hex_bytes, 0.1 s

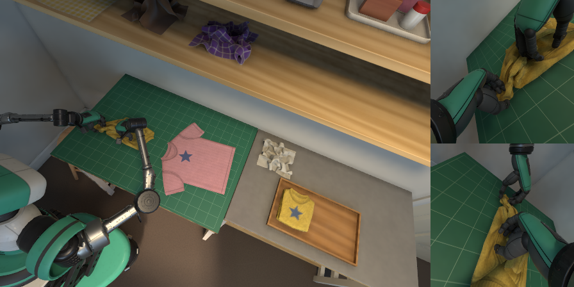R -342 987 553, 0 100 -1, -86 0 51, 28, tips 15 25 124, 21 68 125, 4 69 125, -13 69 121, -27 71 109. L -487 991 599, 1 100 -1, -53 0 -85, 22, tips 15 -28 125, 21 -65 125, 4 -65 125, -12 -66 122, -28 -68 109. Base. Camera 1007, 10 87 48, 99 -12 0

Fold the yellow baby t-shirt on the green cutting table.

8348087FE7FC7F886AB5F8008008008008008008008008008008008008008008007EA7F58007FD80E854C58800800800800800800800800800800800800800800800800800800
